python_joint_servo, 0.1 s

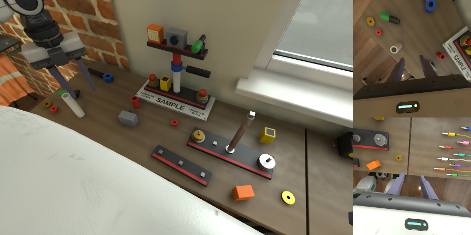R joints 97 76 -90 135 -84 94 -121, 315 -289 154, 0 0 -100, 0 -100 0, 53. L joints 100 96 -96 112 91 -94 76, 331 489 139, 0 -1 -100, 87 -50 1, 52. Torso joints 315. Base. Head 28 54. Camera 134 34 514, 52 28 -81, 47 -88 0
right.servo_j([1.694, 1.320, -1.567, 2.350, -1.460, 1.636, -2.109])
right.gripper.move(0.053)
left.servo_j([1.750, 1.680, -1.677, 1.948, 1.587, -1.642, 1.320])
left.gripper.move(0.052)
torso.move(0.315)
base.move(0.000, 0.000, 0.000)
head.move(0.487, 0.943)

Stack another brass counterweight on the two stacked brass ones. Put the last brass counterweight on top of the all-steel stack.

right.servo_j([1.640, 1.238, -1.600, 2.331, -1.529, 1.579, -2.050])
left.servo_j([1.802, 1.749, -1.708, 1.796, 1.549, -1.667, 1.100])
torso.move(0.313)
